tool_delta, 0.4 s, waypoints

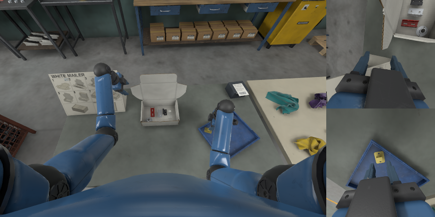R 308 764 346, 0 100 0, 27 0 96, 34. L -237 644 552, 25 92 30, 4 29 -95, 63. Base. Head 0 58. Camera 841, 0 85 53, 100 0 0

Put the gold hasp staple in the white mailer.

R495501545 L500500500 B500500500
